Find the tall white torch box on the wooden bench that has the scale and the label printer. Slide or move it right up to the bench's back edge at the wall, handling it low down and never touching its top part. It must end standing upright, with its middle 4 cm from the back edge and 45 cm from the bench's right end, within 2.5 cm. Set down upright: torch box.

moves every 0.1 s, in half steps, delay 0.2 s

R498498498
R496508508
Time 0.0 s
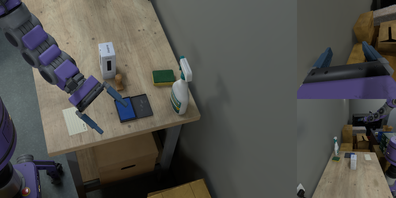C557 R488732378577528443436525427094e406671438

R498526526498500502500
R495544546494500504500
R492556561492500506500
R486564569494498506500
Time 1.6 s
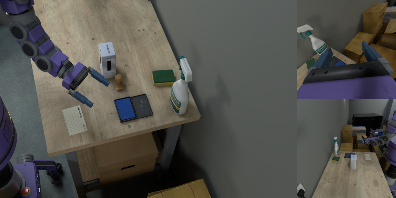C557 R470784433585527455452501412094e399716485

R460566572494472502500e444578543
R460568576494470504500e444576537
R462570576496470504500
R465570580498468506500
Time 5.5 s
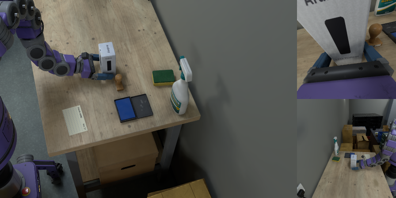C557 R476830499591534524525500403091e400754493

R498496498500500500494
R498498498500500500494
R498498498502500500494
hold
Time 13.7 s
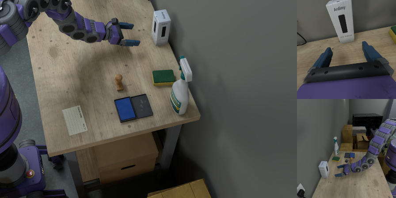C557 R504821541590534528529501404094e425746509

R500496496
hold
hold
R498496498
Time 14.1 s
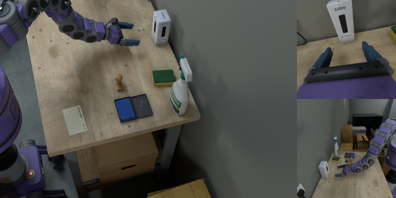C557 R504821541590534528529501404094e425746509

hold
hold
hold
hold
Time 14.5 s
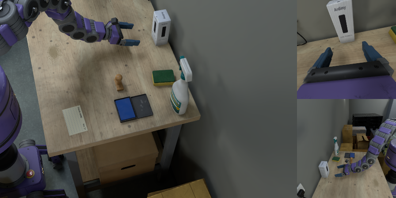C557 R504821541590534528529501404094e425746509

hold
hold
hold
hold
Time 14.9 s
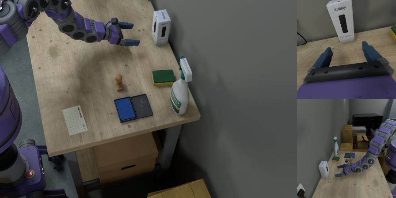C557 R504821541590534528529501404094e425746509

done
